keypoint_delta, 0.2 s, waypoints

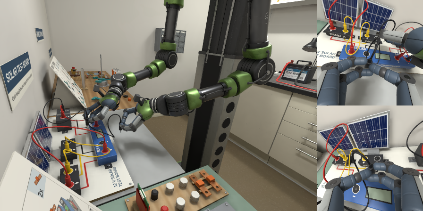R -250 314 561, -55 55 -63, -65 19 74, 0, tips 0 -5 128, 12 14 131, -12 0 128. L -124 318 558, -80 55 -25, -41 -19 89, 0, tips 0 6 128, 12 -14 131, -12 0 127. Base. Camera 421, 3 37 93, 100 -8 0

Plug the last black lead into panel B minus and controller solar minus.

R497501497499500501499500501t500512492i500482489m500495496 L497500501498497505502499497t500493497i500514492m500502499
